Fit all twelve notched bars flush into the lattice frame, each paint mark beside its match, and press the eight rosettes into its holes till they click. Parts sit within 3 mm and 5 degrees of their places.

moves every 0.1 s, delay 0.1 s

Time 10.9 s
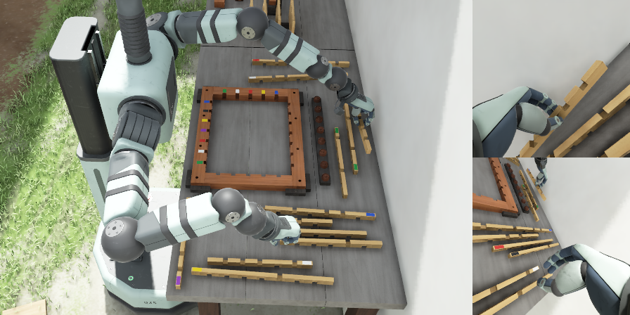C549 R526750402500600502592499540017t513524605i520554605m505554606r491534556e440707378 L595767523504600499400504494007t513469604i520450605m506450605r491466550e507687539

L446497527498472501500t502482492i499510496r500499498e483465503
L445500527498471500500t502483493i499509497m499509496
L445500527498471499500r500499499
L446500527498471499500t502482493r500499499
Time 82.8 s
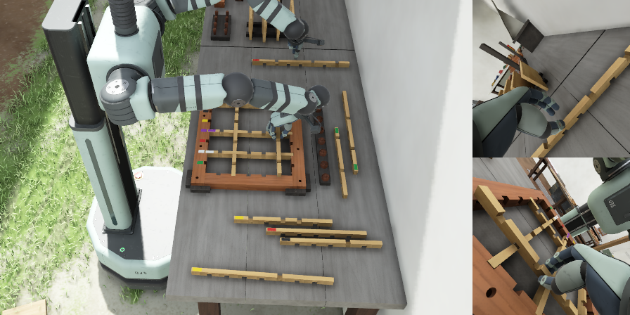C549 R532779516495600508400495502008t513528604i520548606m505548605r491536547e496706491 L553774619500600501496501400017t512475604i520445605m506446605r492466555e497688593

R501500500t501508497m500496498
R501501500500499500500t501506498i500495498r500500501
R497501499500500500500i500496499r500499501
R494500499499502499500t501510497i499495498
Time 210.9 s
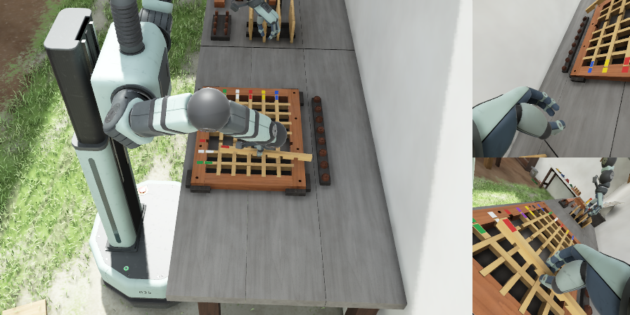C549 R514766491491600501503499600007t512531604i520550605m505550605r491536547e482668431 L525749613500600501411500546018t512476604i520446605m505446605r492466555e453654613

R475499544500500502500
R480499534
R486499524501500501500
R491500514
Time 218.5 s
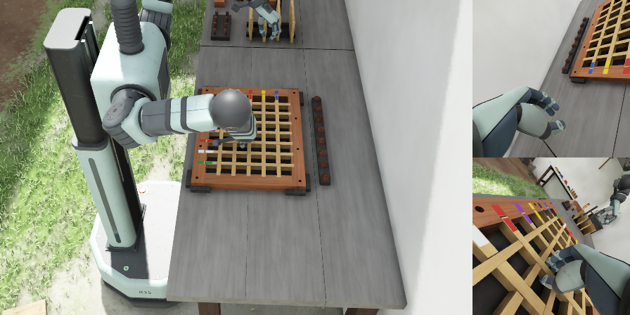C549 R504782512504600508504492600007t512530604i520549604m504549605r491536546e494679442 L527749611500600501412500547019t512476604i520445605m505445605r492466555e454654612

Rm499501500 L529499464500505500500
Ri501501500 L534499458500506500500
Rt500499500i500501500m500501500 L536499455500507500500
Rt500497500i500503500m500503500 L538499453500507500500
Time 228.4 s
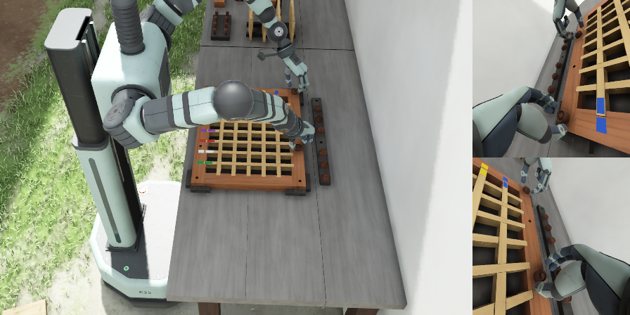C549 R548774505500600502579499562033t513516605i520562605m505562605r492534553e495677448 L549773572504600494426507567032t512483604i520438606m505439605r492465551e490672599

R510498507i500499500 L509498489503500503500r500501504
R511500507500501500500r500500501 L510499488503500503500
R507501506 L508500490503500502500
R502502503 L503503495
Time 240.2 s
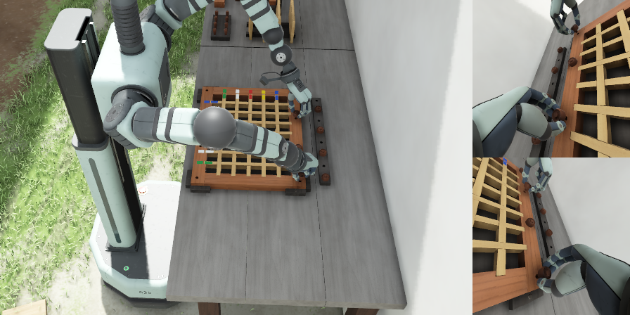C549 R547774472500600502579499561017t513524604i520554605m505554605r492537547e485676426 L548773539499600499426500567018t513477604i520446606m505448604r492464548e495668576

Rt501509498i499495499m500497499 Lt501493499
Lt501491498
R499500500t502510497m500496498 L499500501i499506498
R499501500 L500502501r500500499
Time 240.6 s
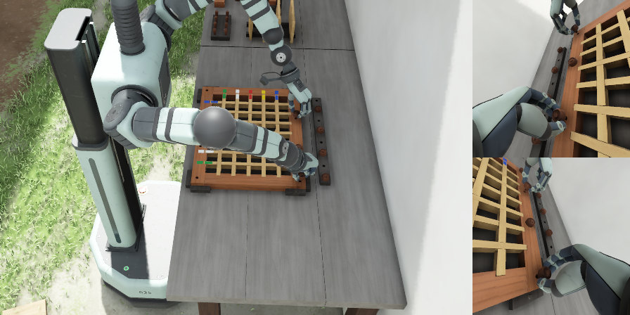C549 R547774472500600501579499561018t513524604i520554606m505554605r492537547e485676426 L548773539499600499426500567018t513477604i520446606m505448604r492464548e495668576

R499503500t501509498 L501504500t501492498
R499503500t501508498m500497499 L501504500i499507498m500502500
R499503500t501509498i499494498 L499503500
R497502501t501510497 L497501501
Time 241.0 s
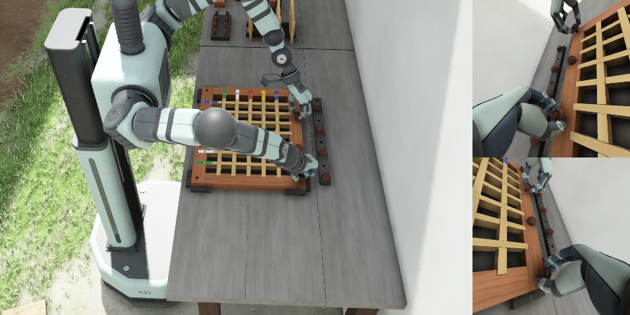C549 R547775472500600501579499561018t513524604i520554606m505554605r492537547e485677426 L549775539499600499426500567018t513477604i520446606m505448605r492464547e495669576

R497501501 L497501501
R499500500 L499501500
R500501500t501511497i499493498m499495498
Lt500493498m500501499
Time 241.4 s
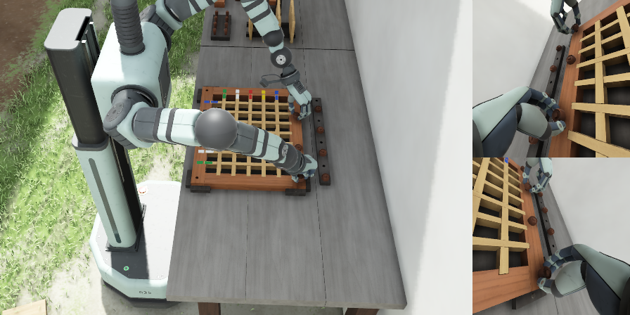C549 R546776472500600501579499561018t513524604i521554605m505554605r492537547e486677426 L548776539499600499426500567018t513477604i520446606m505448605r492464547e496670576

Rt501512497 Li499506498
hold
hold
R499501501t501509498i499495499m500496499 L499502501t501493499i499505499
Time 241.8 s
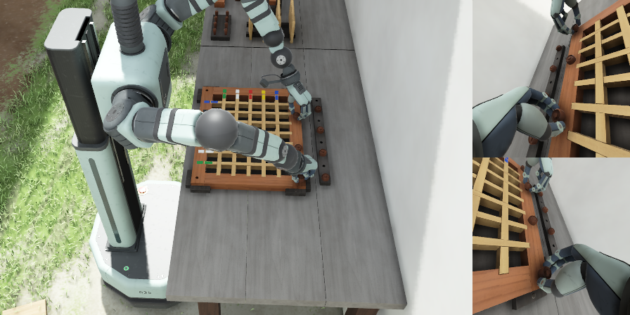C549 R546776472500600501579499561017t513524604i521554605m504554604r492537547e486678426 L548776539499600499426500567018t512477604i520446605m505448604r492464547e496670576

R500503501t500503500i500498500m500499500 L499503501t501498500i500502500m500501500
Rt500499500i500501500m500501500 L499503500t500501500i500499500m500499500
R499501500 L500502500
Ri500501500m500501500 Lt500501500i500499500m500499500
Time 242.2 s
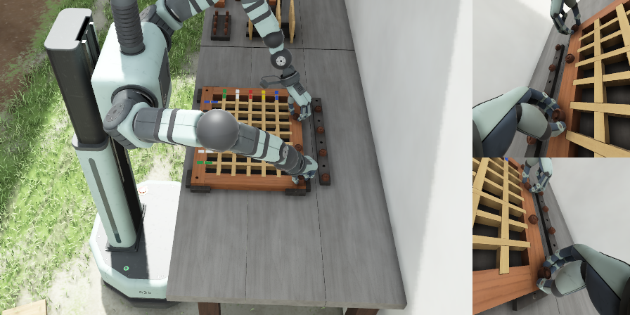C549 R546777472500600501579499561020t513522605i521555606m504555605r492537547e486678427 L548777539499600499426500567020t512479604i520445606m505447604r492464547e496671576

Rt500500499i500501500m500501500 L499499501t500501500i500499500m500498500
R499496501t500497500i500503500m500503500 L499495501t500503500i500496500m500497500
R499492501t500494500i500506500m500506500r500499502 L499492501t500505500i500493500m500493500r500501502
R499490501r500498505 L499489500t500504500i500494500r500502505
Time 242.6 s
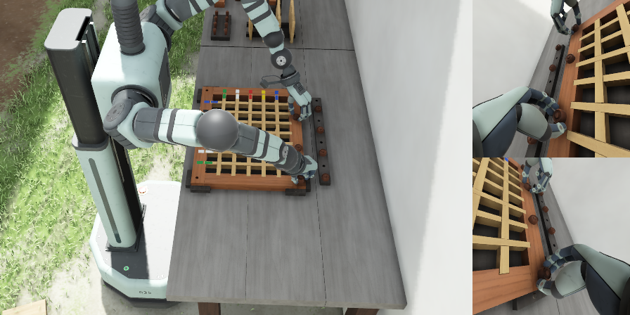C549 R546776472500600501579499561023t513521604i521557606m504556605r492537547e486678427 L548776539499600499426500567024t512480604i520443606m505445604r492464547e496670576

R500490501t500497500i499504499m501504500r500498505 L499490499t501502500i500497500m500495501r500502506
R504493503r500498505 L502493496r500501505
R508497506i499500500r500499504 L506497493500500499500r500500504
R510500508 L509499491
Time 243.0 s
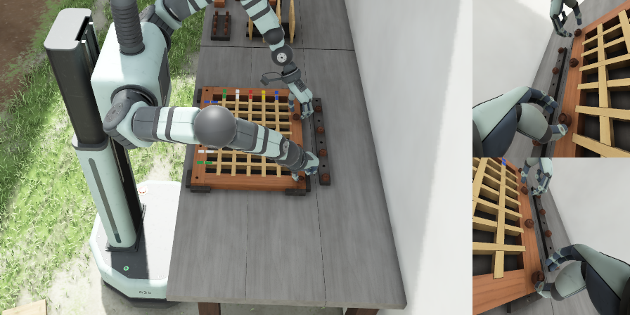C549 R548773473500600502579499561032t513517604i520562605m505561605r492534554e486676428 L550773538499600499426500567032t513483604i520438606m505439605r492466554e495668575

R510500509 L508500491
R505501506500499500500r500500501 L504502495
R501503502 L500503499
R499506500 L499506500
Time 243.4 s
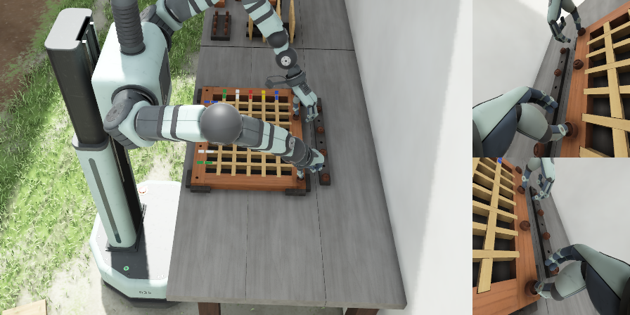C549 R551774476500600502578499562032t512517604i520561605m505561605r492534555e488677431 L552773535500600499426500567032t513483604i520438606m505439605r492466555e496670573

R499509499 L499509500
R499511499 L499510501
R499512499 L499512501
Rt501501501
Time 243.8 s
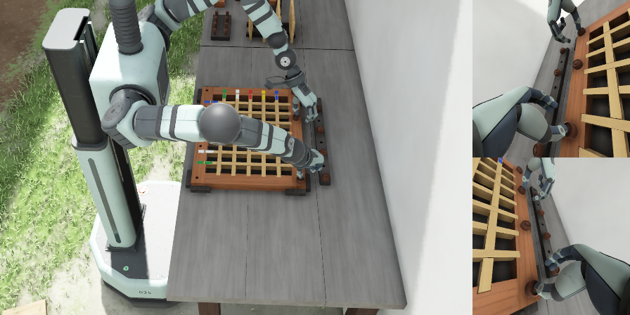C549 R551774476500600501578499562033t512516604i520561605m505561605r492534555e489678431 L552774535500600499426501567032t512483604i520438606m505439605r492466555e497671573

R499512499 Lt501499501
hold
hold
R497506497 L498505502
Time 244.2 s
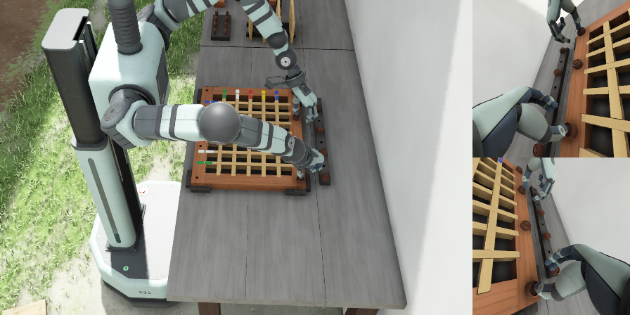C549 R551774476500600501578499562033t512516604i520561605m505561605r492534555e489678431 L552774535500600500426500567033t512484604i520438606m505439605r492466555e497671572

R495500496t502502501 L496500504
R489500492500500499500 L490500509t502500501
R483503489e491501484 L484503514
R485509491t500497501 L486507511
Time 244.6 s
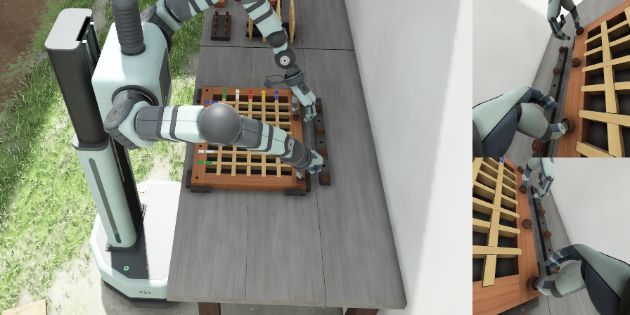C549 R549775474499600501578500562029t514519605i520561605m505561605r492534555e487677430 L550774537499600500426499567031t513482605i520438606m505439605r492466555e496670574

R493509497t499498500 L494509504t499501500
R498508499 L499508501
Rt499499499
Lt499500499
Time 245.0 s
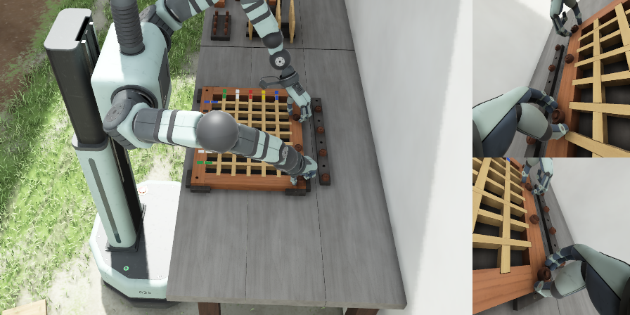C549 R546778472500600501578499562032t514517605i520561605m505561605r492534555e487679426 L548777539500600499426500567032t513483605i520438606m505439605r492466555e496671576

hold
hold
Rt499500500
hold
hold
Rt499501500 L500501500
Rt498501500
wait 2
Rt500503500i500496500m500497501 Lt500497500i500504500m500504500
Rt500505500i500495500m500496501 Lt500495500i500505500m500505500
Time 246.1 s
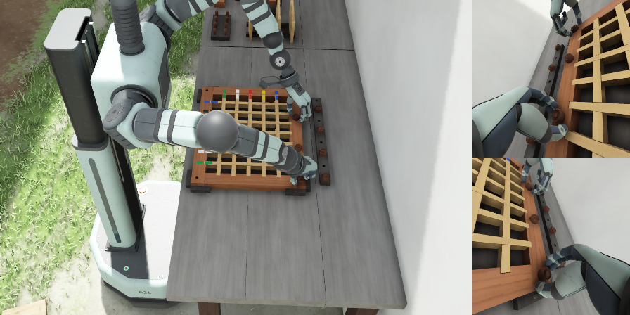C549 R546778472500600501578499562032t512517604i520562605m505561605r492534555e487679426 L548777539500600499426500567032t513483604i520439605m505439605r492466555e496671576

Ri500494500m500496500 Li500506500m500505500
Rt500505500i500494500m500499500 Li500501500m500505500
Rt500505500 Lt500496501
R499501501t501512497i499494498m500493497r500500499
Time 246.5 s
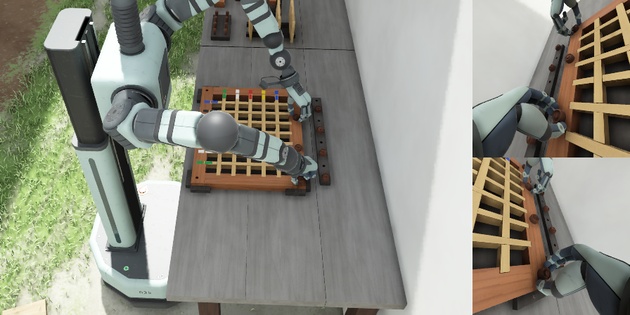C549 R546778472500600501579499562024t512521605i520556606m505559606r492534555e487679426 L548777539500600499426501567024t513479604i520442606m505445606r492466555e496671576

Rt503524491i498489496m499486495r500500498 Lt500501500i499502500
Rt504533484i498484493m499483492 Lt501489496i499508498m500506497r500500499
Rt504530486m499488495r500500497 Lt502480492i498513496m500511495r500500497
Rt504530486i498483494m500487495 Lt503476491i499512496m500511495
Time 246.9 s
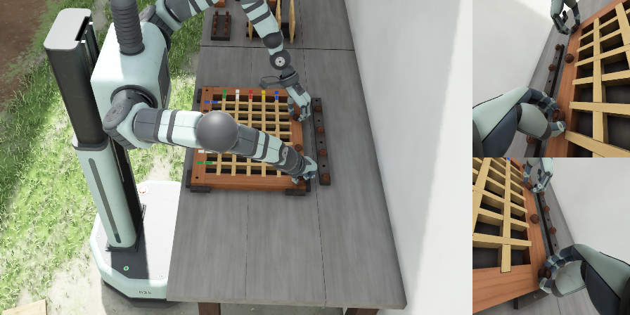C549 R546778472500600501579499562016t512525604i520554605m505553604r492534554e487679426 L548777539500600499426500567018t513477604i520445605m505447605r492466555e496671576

Rt504529487i497484494m500488495r500500498 L499500500t503475490i498513496m499512495
R500499501t503526489i498486495m500489496r500500498 L499499500t503474489m499513494r500500498
Rt502522492i498489497m500491497r500500498 Lt503474489i498514496m499514494r500500498
R500499501t502518494i499491498m500493498r500500498 Lt503481493i499510497m500510496r500500498
Rt501515495i498492498m500495498r500500498 Lt502486496i499508498m500508497r500500498
R500499501t501512497i499494499m500496499r500501498 Lt502488497i499506498m501506498r500500498
Rt501509498i499496499m500498500 Lt501491498i499505499m501505499r500500498
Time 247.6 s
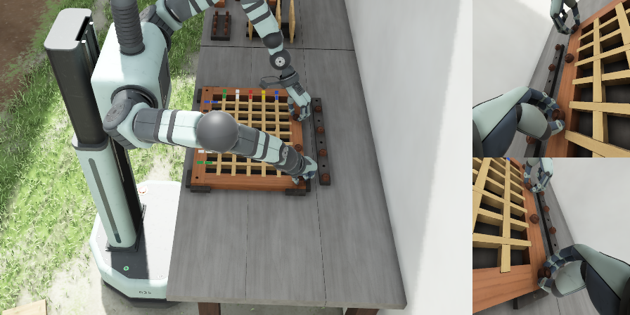C549 R546778472500600501579499562017t512524604i520554605m505553604r492534549e487679426 L548777539500600499426500567016t512476604i520446605m504448605r492466550e496671576

Rt501507498m500499500r500501499 L499499500t501493498i499504499m500504499r500499498
Rt501507498i499497499r500501499 Lt501494499i500503500m500503499
Rt500506499 Lt501494499i500503499
Rm500500499r500501500 Lr500499500
Rt501509498i500496499m500498499 L498499500
Rt501510497 Lt501494499
Rt501512496i499495498m500497499r500500499
Rt501513496i499494498m500497499 Lt501493498i499504499m500504498
Rt501516495i499492497m500495498 Lt501492498
Rt501514496i499493498 Lt501494498i499503499
Rt500505499i500498500m500499500 Lt500498500i500501500m500501500
Rt500499500i500501500m500501500 Lt500501500i501500500m500500501
Rr500500501 Li500499500m500499500
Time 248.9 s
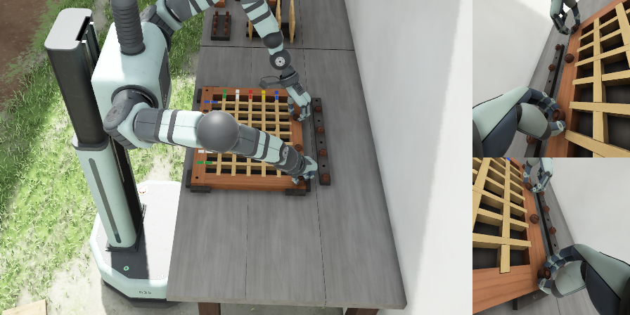C549 R547778472500600501579499562020t512522604i520555605m505554604r492536547e487679426 L548777539500600499426500567020t512478605i521444605m505446606r492464548e496671576

Rt500499500i500501500m500502500 Lt500501500i500499500m500499500
Ri500502500 Lt500501500i500498500m500499499
Rt500497500i500504500m500504500 Lt500503500i500497500m500497500
Rt500495500i500506500m500505500r500499502 Lt500506500i500494500m500491499r500501502
Rm500505501r500499504 Lt501504500i500496500r500501504
Rt500498500r500499505 Lm500495500r500502505
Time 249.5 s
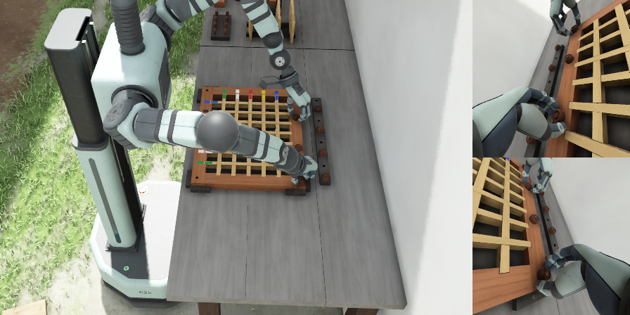C549 R547778472500600501578499562026t512519604i520558605m505558604r492535548e487679426 L548777539499600499426500567026t512481605i520441605m505443605r492464548e496671576

Rm500502501r500499505 Lm500499500r500501505
Rr500499504 Lr500501504
R499498500m500501500 L499498500m500501500
R499490500 L499490500
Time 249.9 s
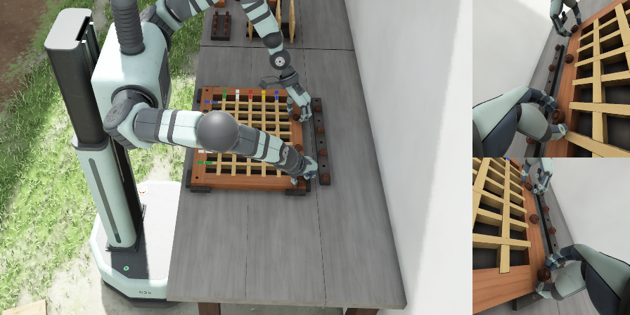C549 R547778472500600501578499562031t512517604i520561605m505561605r492534554e487679426 L548777539500600499426500567032t513483604i520439605m505438605r492466554e496671576

R499481500 L499481500
R498472500 L499473501
R498470501 L499470501
R499479501 L499479500
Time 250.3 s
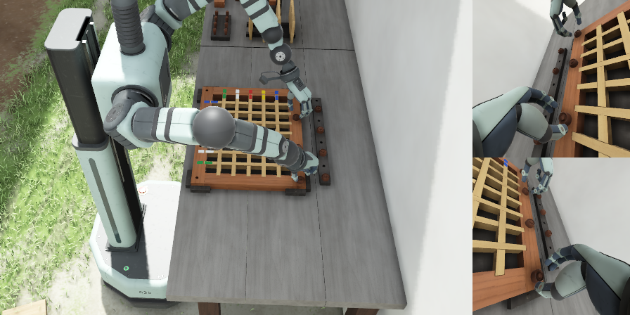C549 R547771472500600501578499562032t512517604i520561605m505562605r492534555e484675426 L548770539500600499426500567032t513483604i520439605m505438605r492466555e493666576

L499492500
hold
hold
hold
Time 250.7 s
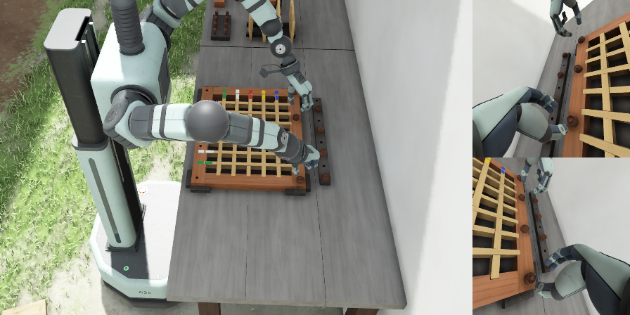C549 R547766472500600501578499562032t512517604i520561605m505562605r492534555e482672426 L548765539500600499426500567032t513483604i520439605m505438605r492466555e490663576

hold
R498498500
R498499501
hold
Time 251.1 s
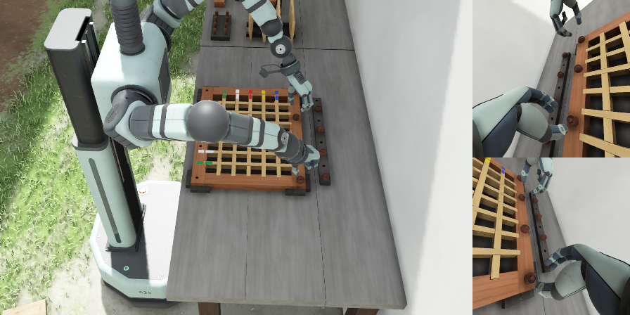C549 R547766472500600501578499562032t512517604i520561605m505562605r492534555e482671426 L548765539500600499426500567032t513483604i520439605m505438605r492466555e490663576

hold
R499499500
hold
B496502500
B485508500
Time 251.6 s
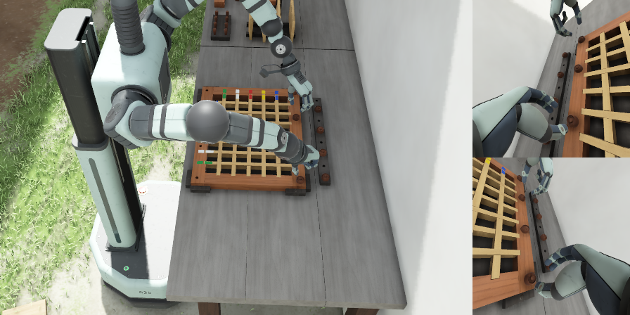C549 R546766472500600501578499562032t512517604i520561605m505562605r492534555e482671426 L548765539500600499426500567032t513483604i520439605m505438605r492466555e490663576

B472517500
B462522501
B461522501
B469517501
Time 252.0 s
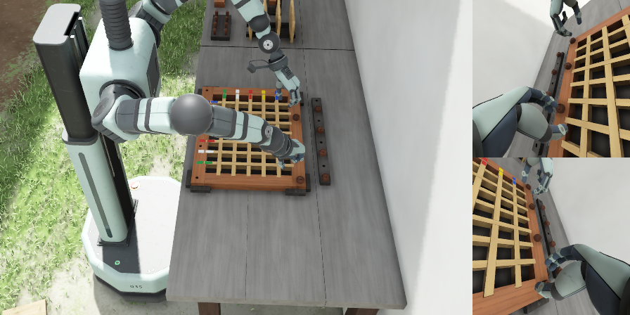C549 R532765482501600501578499562032t512517604i520561605m505562605r492534555e467671435 L533765549500600499426501567032t513483604i520439605m505438605r492466555e476662585

B485509500
hold
hold
hold
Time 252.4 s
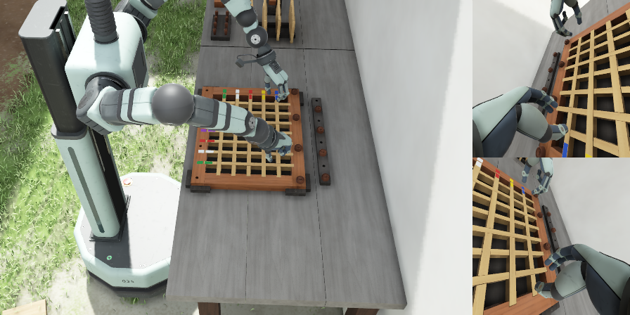C549 R530766483500600501578499562032t512517604i520561605m505562605r492534555e464672437 L531766550499600499426500567032t513483604i520439605m505438605r492466555e473663587

hold
hold
hold
hold
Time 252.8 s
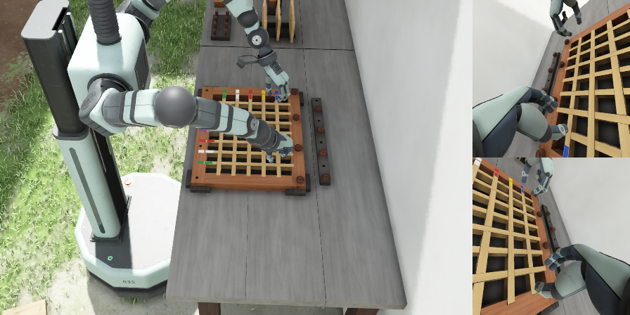C549 R529765483500600501578499562032t512517604i520561605m505562605r492534555e464671437 L530765550500600499426500567032t513483604i520439605m505438605r492466555e473662587

hold
hold
hold
R510498498 L507499495500498500500
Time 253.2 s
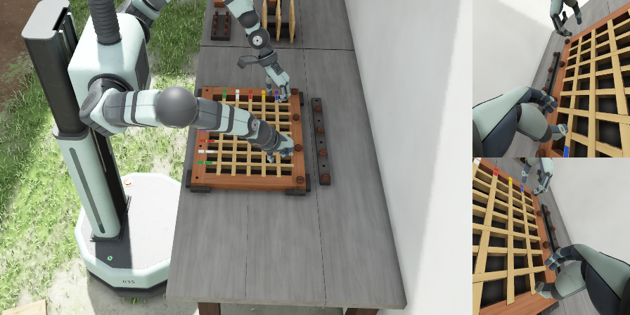C549 R529766483500600501578499562032t512517604i520561605m505562605r492534555e464671437 L530765550499600499426500567032t513483604i520439605m505438605r492466555e473663587

R523499496 L517499489500496500500
R538500493 L527500482500495500500
R547500491 L534500478500494499500
R554499490501501500500 L540499474500492499500
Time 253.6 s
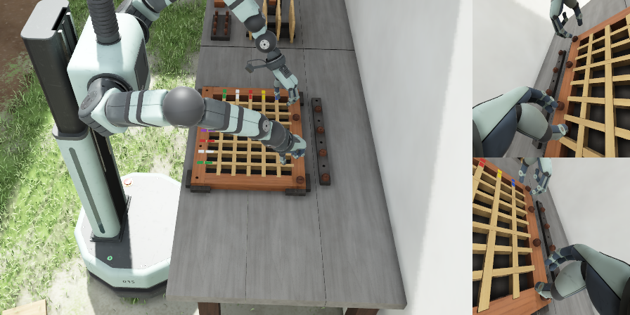C549 R541766481500600501578499562032t512517604i520561605m505562605r492534555e468674440 L539765545499600499422500563032t513483604i520439605m505438605r492466555e475665583

R556500490 L543498471500491500500
R550506491 L544499470500491500500
R539512493 L543501471500491499500
R522516496500501499500 L535507476500492499500
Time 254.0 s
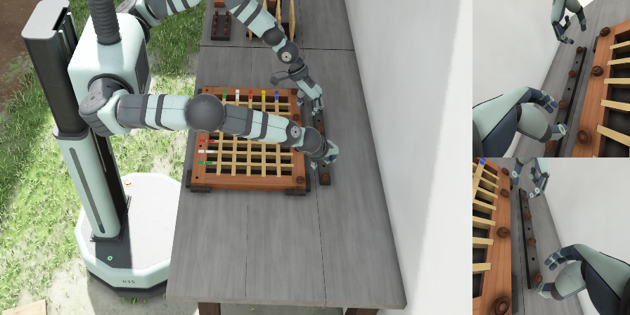C549 R563768477499600501578500562032t512517604i520561605m505562605r492534555e478687449 L558766533499600500415499552032t513483604i520439605m505438605r492466555e482676573

R509516498 L525513483499494499500
R501509500 L513515491
L504514497
R498498501 L500509501
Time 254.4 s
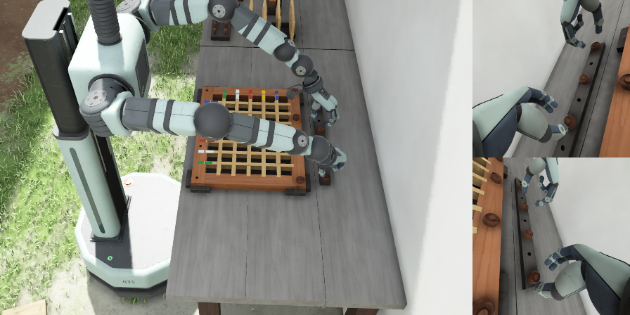C549 R567774476500600502579499562032t512517604i520561605m505562605r492534555e482697453 L567771527499600499411500546032t513483604i520439605m505438605r492466555e486690565

hold
hold
hold
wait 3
L498498502
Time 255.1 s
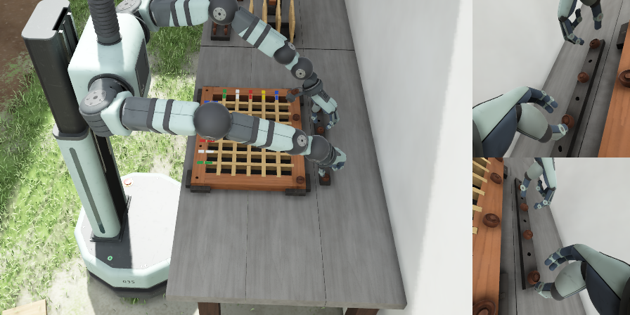C549 R567773476500600501579499562032t512517604i520561605m505562605r492534555e482697453 L568773527500600499411500546032t513483604i520439605m505438605r492466555e487692565

hold
hold
hold
R498505501 L499505502501499501500
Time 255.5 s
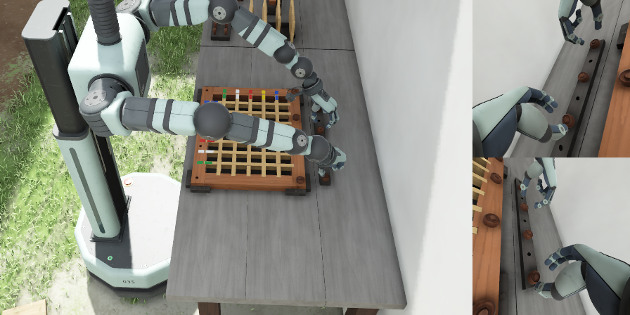C549 R567773476500600501579499562032t512517604i520561605m505562605r492534555e482697453 L568773527500600499411501546032t513483604i520439605m505438605r492466555e487692565

R498511501499499500500 L499511503
R498515501 L499514503
R498514501 L499514502500500501500
R498511501 L499511502
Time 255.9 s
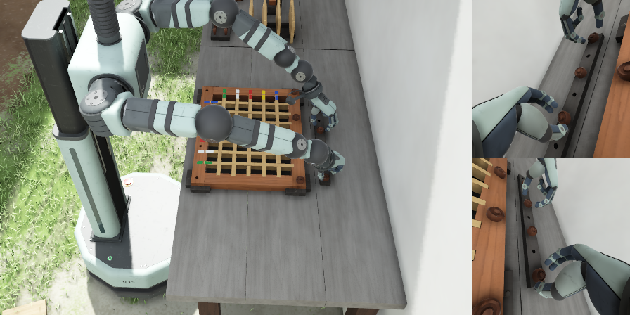C549 R567779476500600501578500562032t512517604i520561605m505562605r492534555e483700453 L568778528498600500411499545032t513483604i520439605m505438605r492466555e487696565

R498508501 L499508501
hold
L498501500
hold
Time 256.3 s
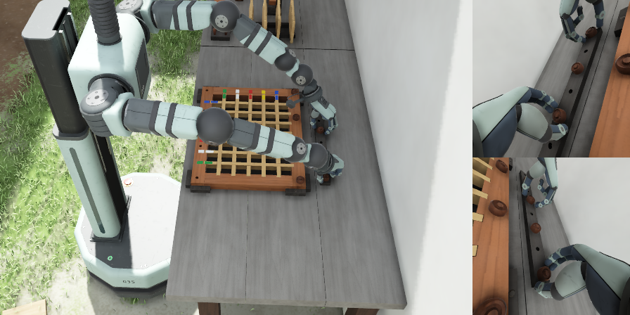C549 R567781477500600501578499562032t512517604i520561605m505562605r492534555e483702453 L568781528498600500411498546032t513483604i520439605m505438605r492466555e488698565

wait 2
Rt500504500i500497500m500496500 Lt500496500i500504500m500503500
Rt500505500i500495500m500495500 Lt500495500i500505500m500505500
Rm500495500 Li500505500
Rt500499500i500495500m500495500 Lt500496500i500505500m500505500
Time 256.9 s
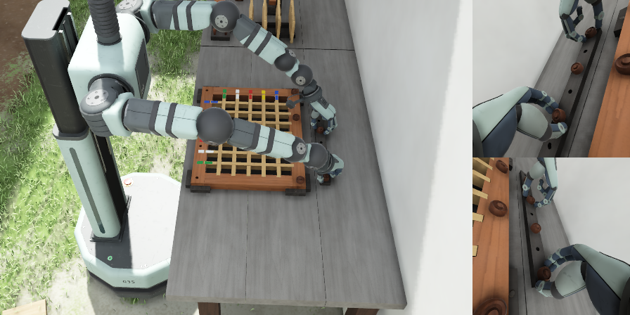C549 R567781477500600501578499562026t512519605i520558605m505558605r492534555e483702453 L568781528498600500411498545025t513480604i520442605m505442605r492466555e488698564

Rt501507499i499498500m500497499 L499499501t500499500i499501500m500501500
Rt501508498i499498499m500497498r500500499 Lt500489497i499506498m500505498
R498500500t501509498i499498499m500497498r500500498 Lt502476491i498512496m500510495r500500498
Rt501510498i499495499m500495499 Lt504467485i498517494m499515493
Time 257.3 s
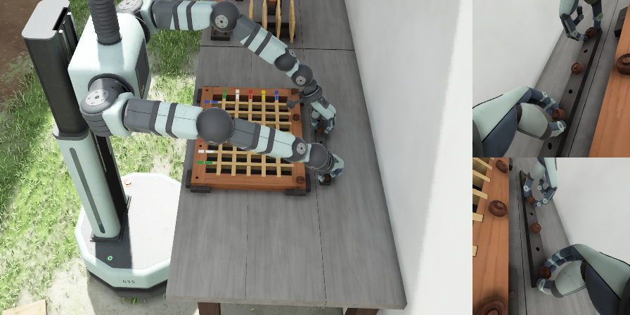C549 R567781476500600501578499562019t513524604i520556605m505555604r492534554e483702453 L568781528498600500411498546017t512475604i520445605m505446604r492466555e488698564

R499495501i499493499r500500498 L499495501r500500497
R499487501t501510498m500495499r500500498 L499487501t504473488m499512495
R492481503500497500500t501512497i499491498m500494498r500500498 L495478503500502500500t503481493i497514496m500507498r500500498
R479479506500493500500t501514496m500494498r500500498 L487471506500505500500t502486495i497511497m501504499r500500498
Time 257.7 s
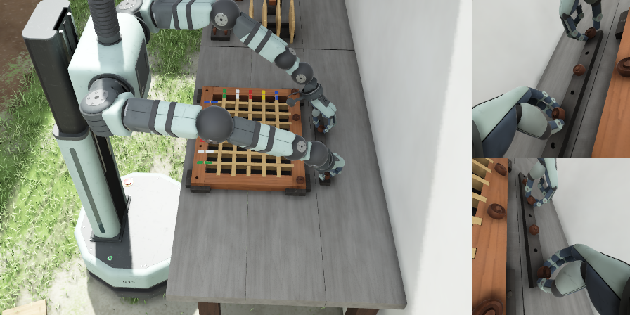C549 R567778477500600501578499563018t513524604i519555605m505553605r492534552e483701453 L568778528498600500411498546014t512473603i521444605m504449603r492466552e487697565

R463484511500487500500t501515495i499490497m500493497r500501498 L474475514500511500500t502489497i497509498m501502500r500500498
R449491516499481500500t501517495i499490497e485472481 L458484522500518500500t502492498i498508498m501501500r500500498
R441497519499477500500t501515496i499491497r500501498e485476483 L448494528500524500500t501494499r500500498
R438499520500476500500r500501498 L444499529500526500500i499507498m501500500r500499498
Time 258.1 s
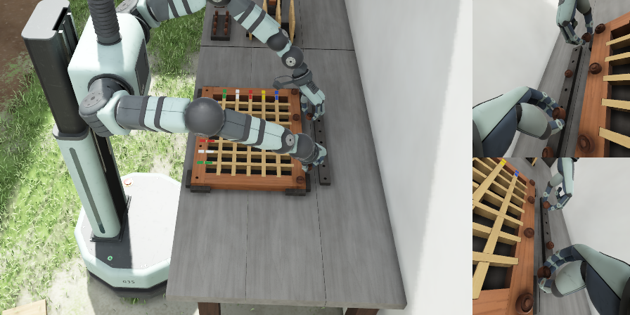C549 R550773481500600500563500578017t512524604i520555605m506553604r492535550e478688447 L555769534498600500422499562016t513474604i520443606m505448604r492466550e484681571

R437500520500475501500t502515495i499490497m499494498 L443501530500527501500i499508498
R438500520500475501500i499492497m499495498r500501498 L443500529500527501500t501493498
R438500520500476501500t502513496i499493498m500496499 L443500530500527501500r500499499
R438500520500476501500t502511497i498493498m500497499 L443500530501527501500t501494498
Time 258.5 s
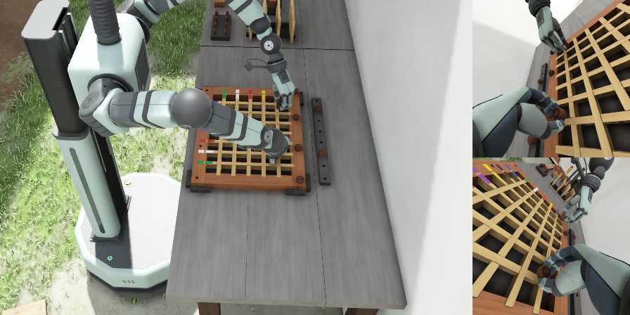C549 R524773489500600500532500595015t512525604i521555605m505551604r492536548e472678443 L531769546499600501451499587017t512475604i520444606m506447605r492465548e478670583

R437500520500476501500t502509498i498491498 L443501530501527501500t502493498e489488521
R438500520500475501500i498492498m500497499 L442501529500528501500t502490498i498508498m499502499r499499499
R439500519500476500500t501507498m500499499 L442501529500528501500t502487496i498509497m499503498
R439500519500476500500i499494499m500499500e497490510 L443500529501527500500t502486496i498510497m500504498
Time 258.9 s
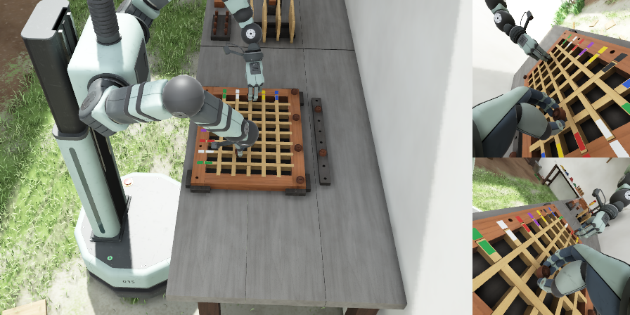C549 R498773498500600500497500600016t512524604i520555605m505551604r492536547e468670444 L507769557499600501488499599017t513475604i520445606m505447604r491464547e473664592

R443500517500478501500t501505499i499496499m500501500 L443500529501527500500t502488496m500503499
R450500514500481501500i499495499r500500501 L444500529501527501500t502487496
R461501511500485501500i499494498 L449501527501525501500
R473502508500489500500r500500502 L456502523501521501500
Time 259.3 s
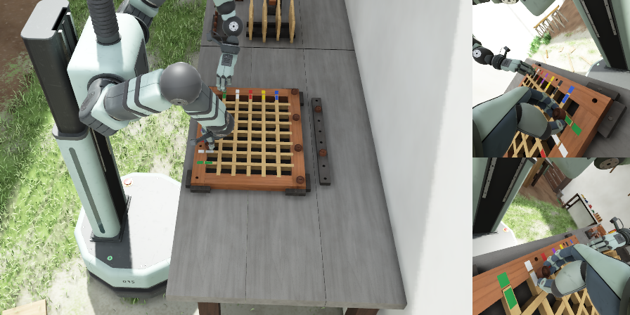C549 R474773505500600500466500594017t512524604i520555606m505553604r492536548e467665451 L481769570500600502530498595016t513475604i520444606m505448604r491464547e467658593

R484501505500493500500 L467505517500516501500
R493500502t502507498m500498500 L480511510500510501500t502491497i499509497m500501500
Rt502508498r500500499 L491512505t502493498i499508497m500499500
Rt502509498i499494499 L497506501501501500500
